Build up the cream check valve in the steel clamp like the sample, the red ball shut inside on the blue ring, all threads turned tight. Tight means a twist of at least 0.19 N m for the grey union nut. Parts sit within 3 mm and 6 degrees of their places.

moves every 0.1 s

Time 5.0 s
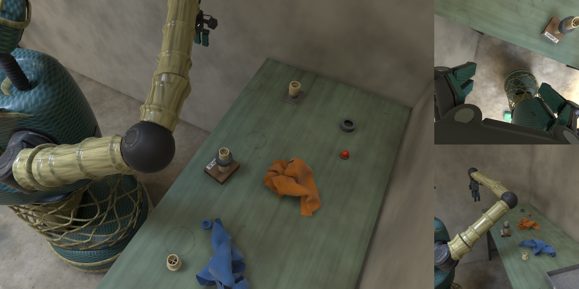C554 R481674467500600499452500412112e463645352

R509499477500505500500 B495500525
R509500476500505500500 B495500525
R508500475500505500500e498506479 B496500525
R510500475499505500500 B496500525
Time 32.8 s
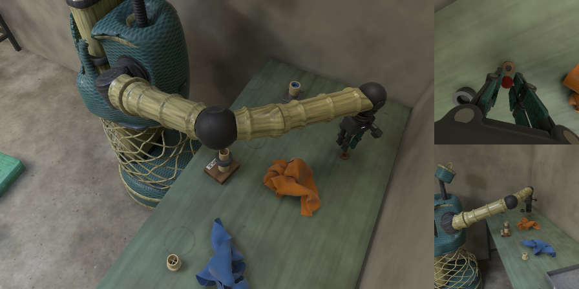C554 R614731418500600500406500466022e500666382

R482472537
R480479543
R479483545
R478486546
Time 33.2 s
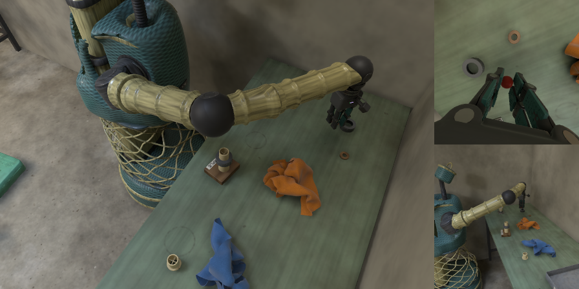C554 R606722437500600500406500466022e498656385

R477489548
R477492548
R478494548
R478495547
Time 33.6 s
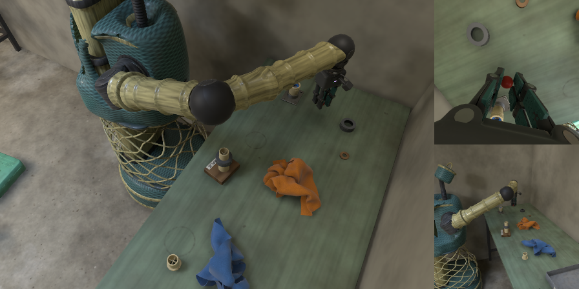C554 R597719455500600500406500466022e498650390

R477497548
R477499548
R477500548
R479504545
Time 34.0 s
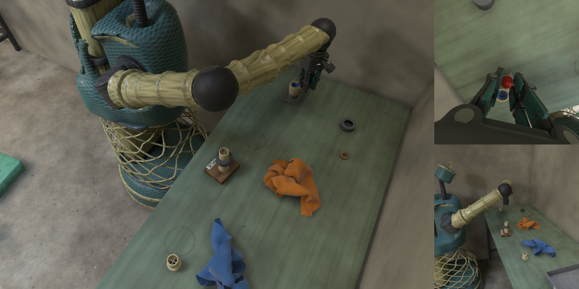C554 R587719476500600500406500466022e500645396

R481506540
R485508531
R491511519
R496513509
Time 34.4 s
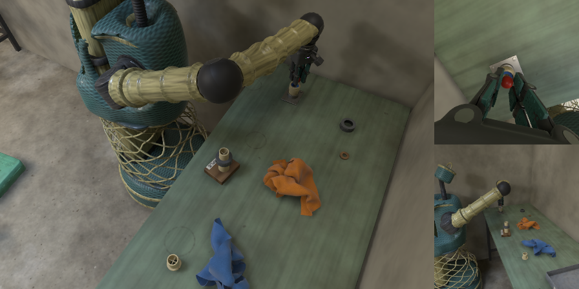C554 R581723490500600500406500466022e503643402

R499514503
R500512500
R500510500e501501501
R500507500
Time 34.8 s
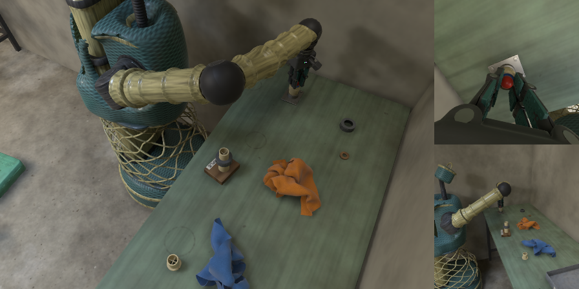C554 R581728491500600500406500466022e504645402

hold
hold
hold
R500500500500500500513
hold
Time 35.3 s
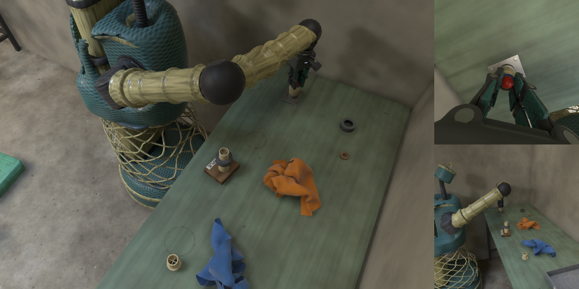C554 R581728491500600500406500466023e504645402

hold
hold
hold
hold
R499490500500500500506
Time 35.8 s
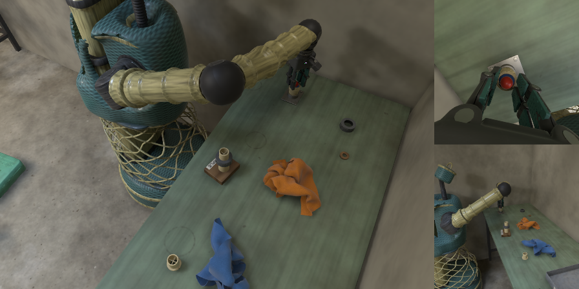C554 R581728491500600500406500466036e504645402

R497480497500500500511
R489476484
R481478470500500500506
R474482459
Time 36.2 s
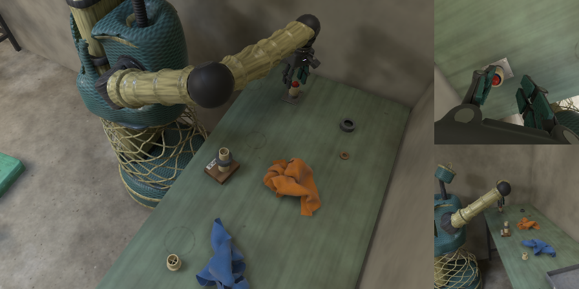C554 R575719481501600500406501466052e497641396

R471487456500500500506
R471490455
R471492455
R470494455
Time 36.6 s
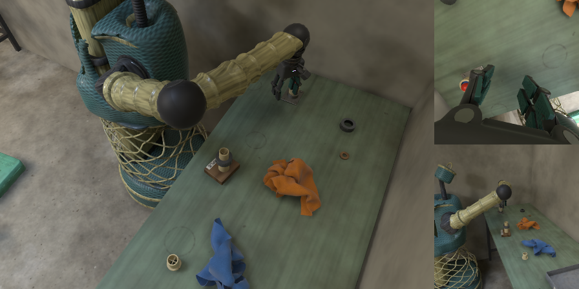C554 R562715462501600500406501466059e480641380

R470495455
R470496454
R471497454
R471497454
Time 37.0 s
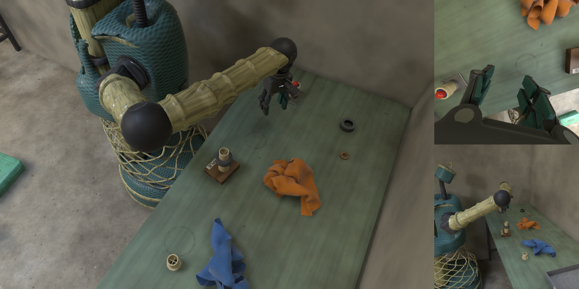C554 R549713442501600501406501466059e460643365

R470497454
R470498454
R470498453
R470499454
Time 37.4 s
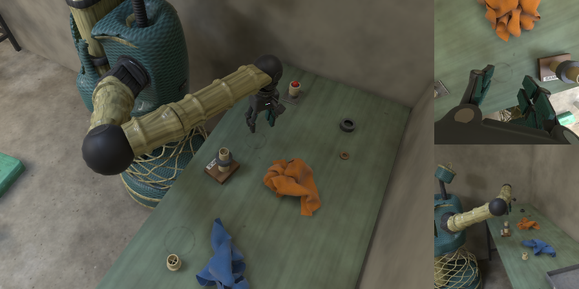C554 R535712422501600501406501466059e439649354

R471499454
R471500454499500501500
R470500454
R470501454
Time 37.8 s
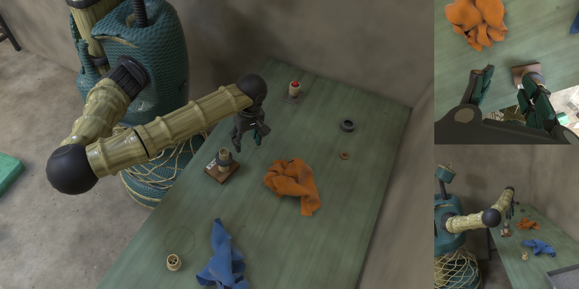C554 R522712403501600501406501466059e418658347

R471501454
R471501454
R470502454
R470502454
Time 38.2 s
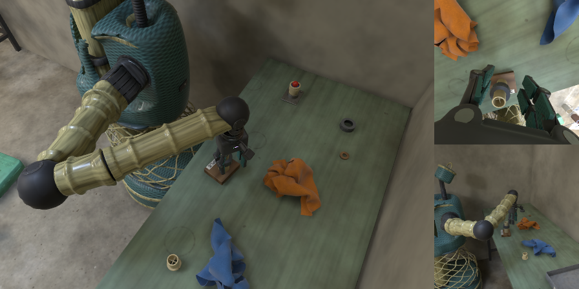C554 R508713383501600501406501466059e398668343

R470502454
R471503454e464531497
R471504454e466530499
R471505454
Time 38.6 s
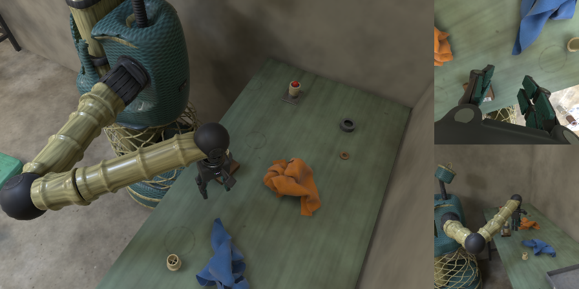C554 R497714365501600501406501466059e382681342

R470505454
R470505454
R471506454
R471508454
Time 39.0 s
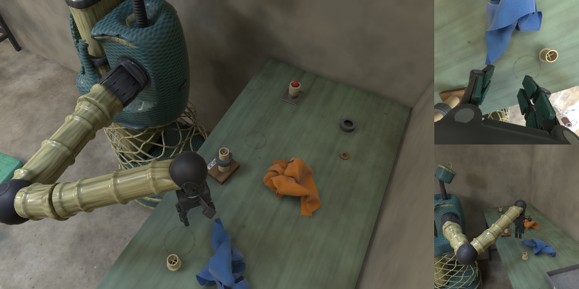C554 R482717343501600501406501466059e368692344

R471510455
R471512456
R473514458
R478516465
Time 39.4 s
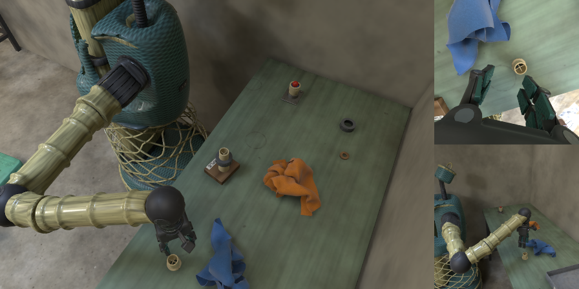C554 R470723325500600501406501466059e359702347

R483517473
R490514484
R496510494
R500505499
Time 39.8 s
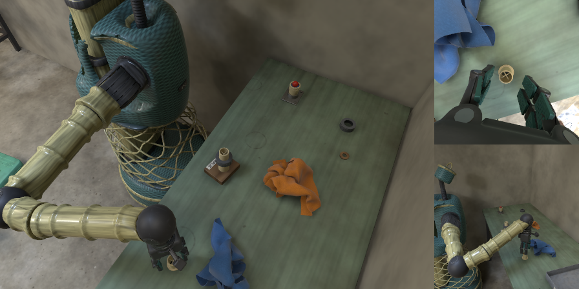C554 R466729319500600501406501466059e355706348

hold
R501499502499500500500
hold
R501500502499500500491
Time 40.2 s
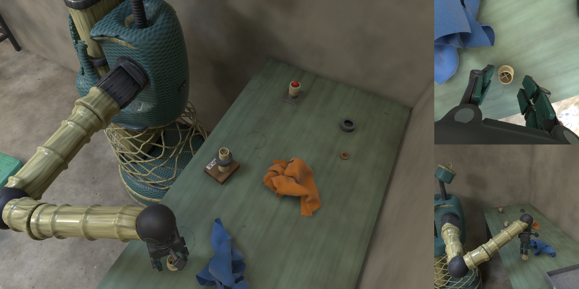C554 R466729319500600500406500466058e355706348

R501508502
R501518501500500500496
R500525500
R499526499
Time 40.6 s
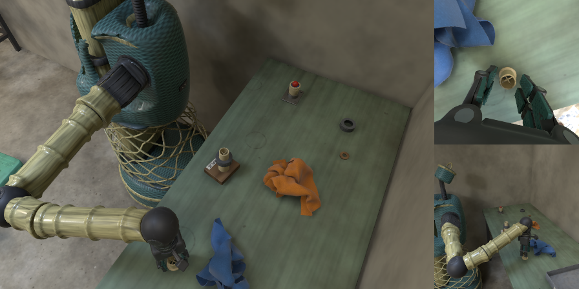C554 R466737320500600500406500466049e354708349

R499520498
R500511499
R500504502
hold
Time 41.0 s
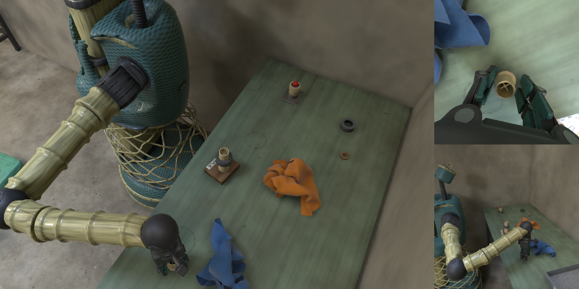C554 R466742319500600500406500466049e353710349

hold
hold
hold
R501499501
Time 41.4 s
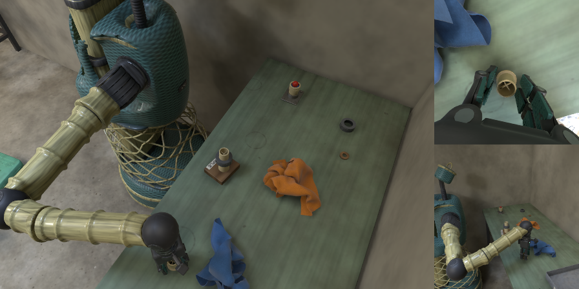C554 R466741319500600500406500466049e353709349

hold
R501500501
hold
hold
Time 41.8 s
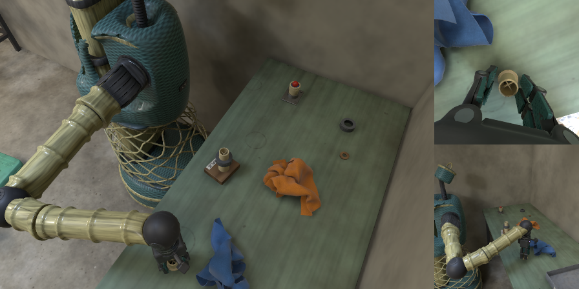C554 R466741320500600500406500466049e353709349

hold
R500500500500500500460
R500499501500500500460
R501498501500500500460
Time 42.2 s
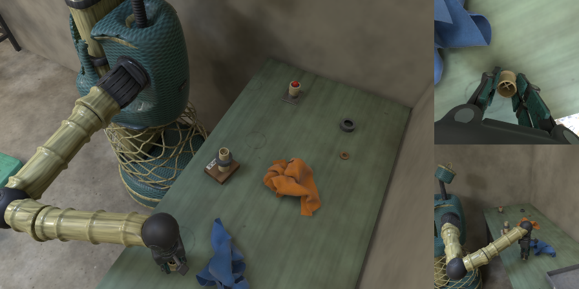C554 R466742319500600500406500466030e353709349

R501498501500500500468
hold
hold
R500494501
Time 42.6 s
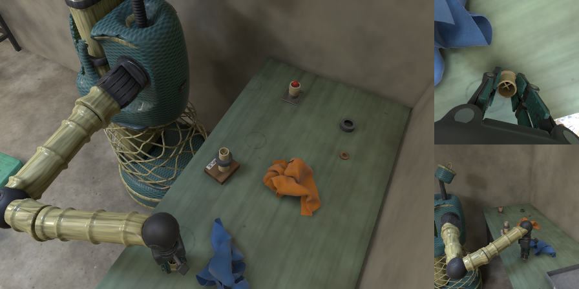C554 R466741319500600500406500466030e353709349

R500485501
R502475507
R507465515
R512462525
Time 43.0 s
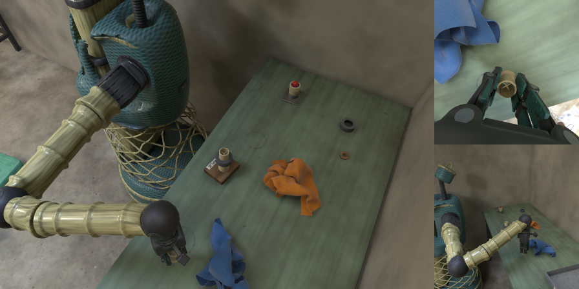C554 R468729323501600500406501466030e355707348

R517465536
R519470542
R522474545
R523479546
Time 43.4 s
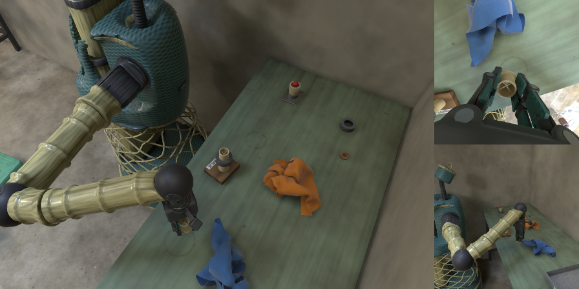C554 R477717341500600499406500466030e362697346

R524482547
R524485547e523480495
R524487545
R525490545
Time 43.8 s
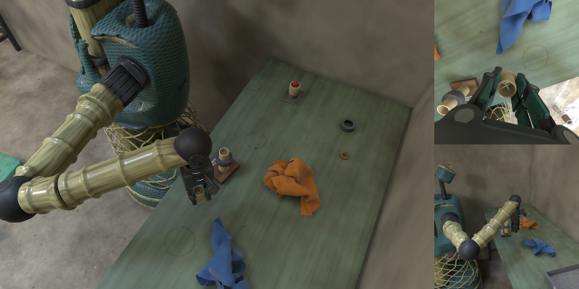C554 R487711360500600499406500466030e372687344

R527489548
R527489549
R527490548
R527492547
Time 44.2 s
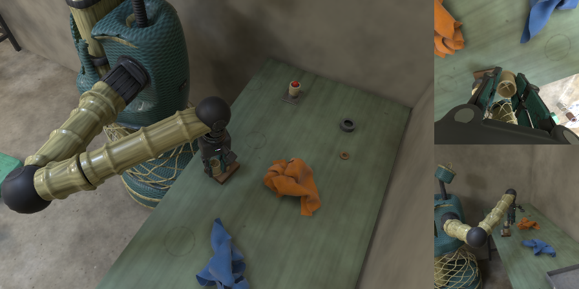C554 R499706381500600499406500466030e386674343

R528493547
R529494547501500500500
R529495547
R530496547e544474509
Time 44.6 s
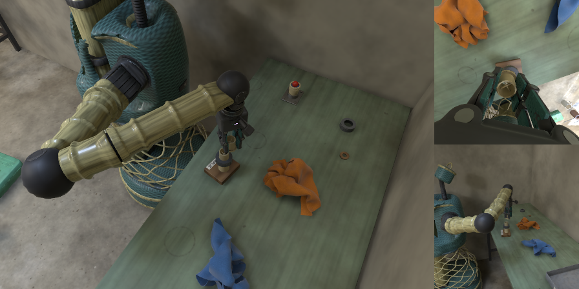C554 R510704398499600499406499466030e404660346

R530496546e545476511
R530497546e545476513
R530498546
R531498546
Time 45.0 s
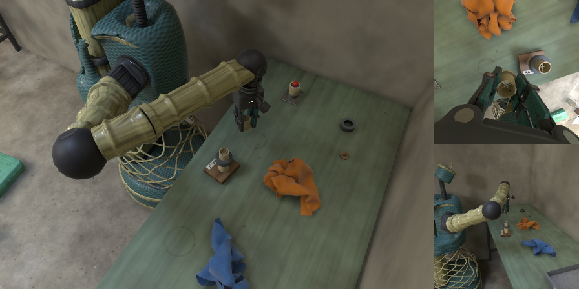C554 R525702420499600499406499466030e424649352

R532499546
R532500546
R532500545
R532501545
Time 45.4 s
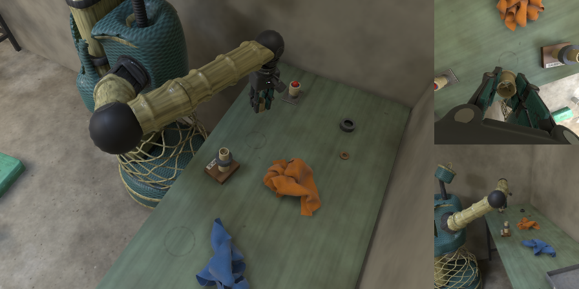C554 R537702437499600499406499466030e445639362

R532502544
R533503544
R533504544
R534504544
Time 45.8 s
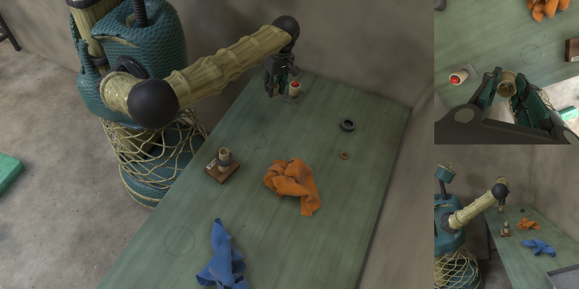C554 R551703456499600499406499466030e465634374

R534505543
R534507543
R535509542
R535511541
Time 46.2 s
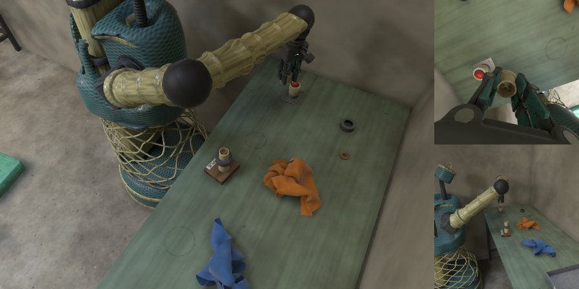C554 R568706476499600499406499466030e483633389

R534514539
R530517534
R524519527
R516518518501500499500
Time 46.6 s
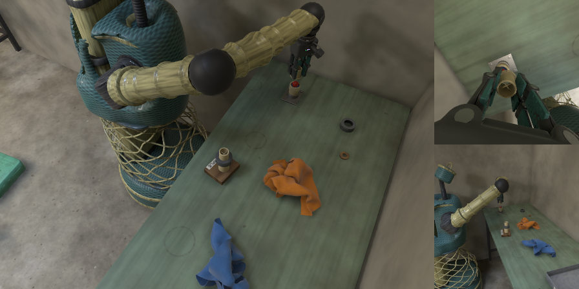C554 R579713489499600499406499466030e498636403

R509514508
R504509502
hold
R500501501
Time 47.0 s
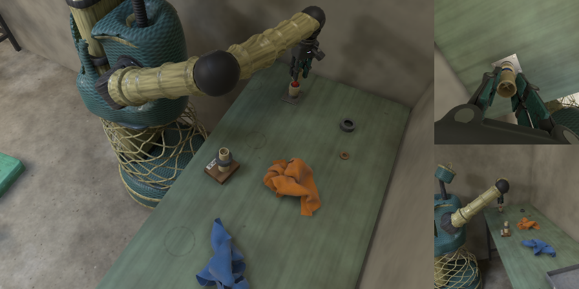C554 R581717491500600500406500466030e501639404

hold
R500500500
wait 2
R500500499
hold
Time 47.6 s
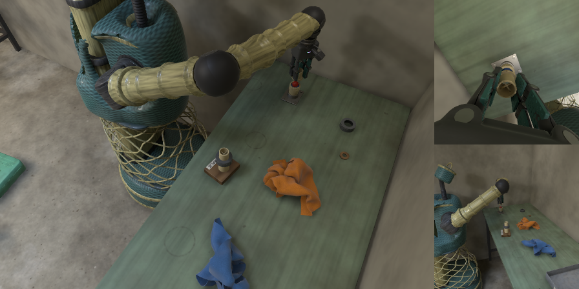C554 R581717490500600500406500466030e501639404

R499500499
hold
hold
R500507501
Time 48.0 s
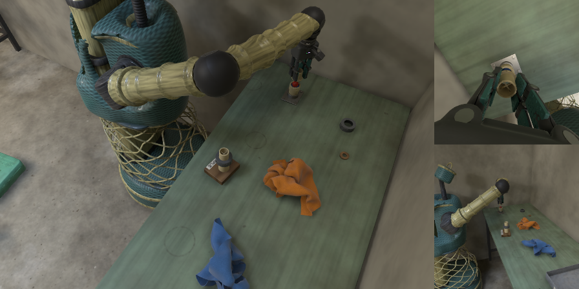C554 R581717490500600500406500466030e500639404

R500514501
R500516501
R500514500
R500511500
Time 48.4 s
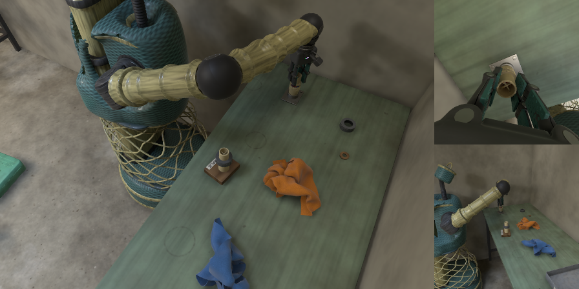C554 R581724490500600500406500466030e502641403

R500507500
R500504500
R500502500
R500501500
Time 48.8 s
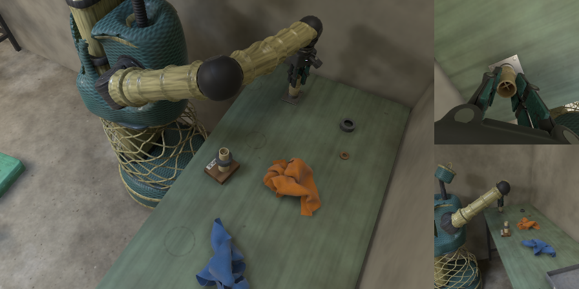C554 R581725490500600500406500466030e503642403

hold
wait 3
R500501500
R500502500500500500513
hold
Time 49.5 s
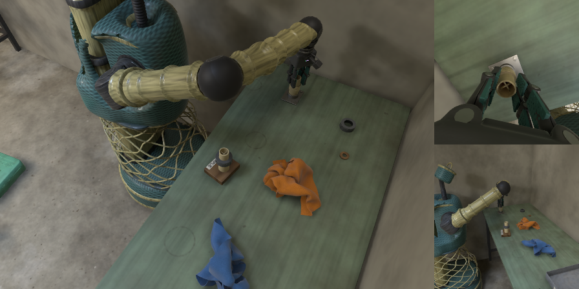C554 R581726490500600500406500466041e503642403

hold
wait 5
R499500501
hold
R500499501
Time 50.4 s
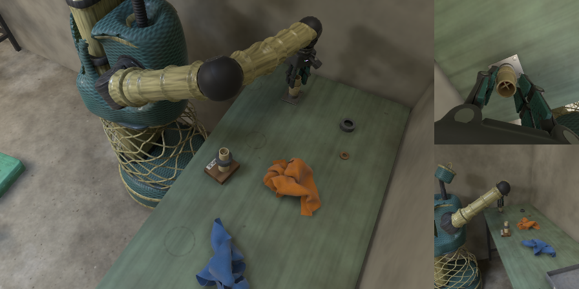C554 R581726491500600500406500466043e503642403

hold
hold
R500491500
R501482499500500500510
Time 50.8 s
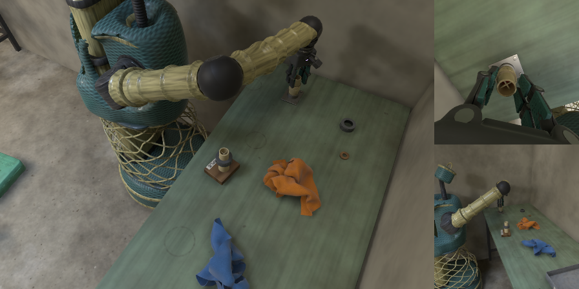C554 R581724491500600500406500466043e503642403

R507476493
R516478485500500500517
R527485476
R535494469500500500510
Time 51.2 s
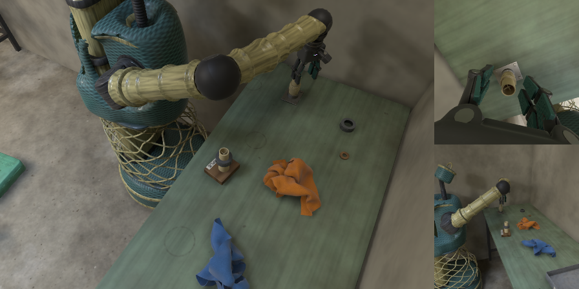C554 R588715484500600500406500466062e502641402

R539501466e507512499
R539504465499500500510
R539506466
R539509466500500499500
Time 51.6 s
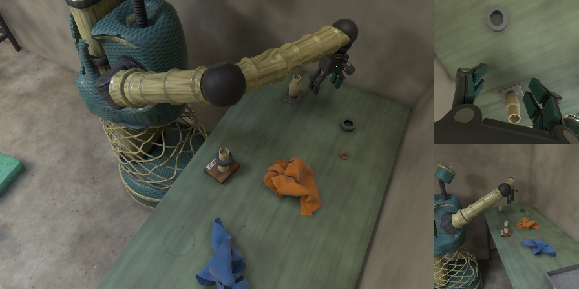C554 R604716469499600500406499466082e506648402

R538513465
R537517466
R535521470
R532525473
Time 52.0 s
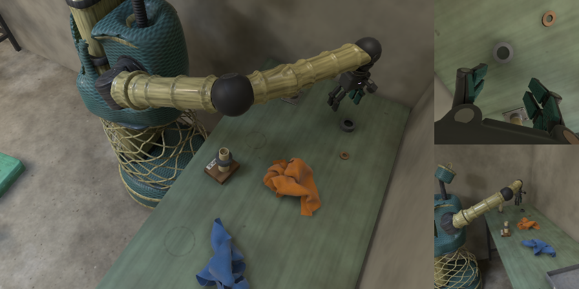C554 R620723454499600501406499466082e512658403

R524527479
R515526487
R507520494
R503513498499500499500
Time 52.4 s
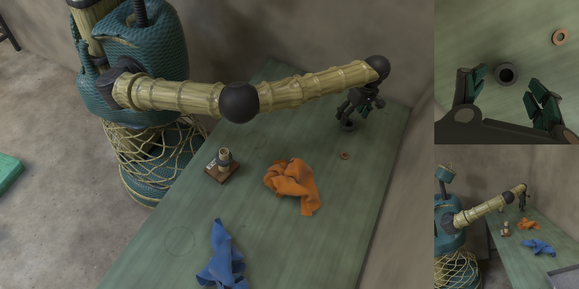C554 R627734447499600501406500466082e516666404

R501506500
hold
hold
hold
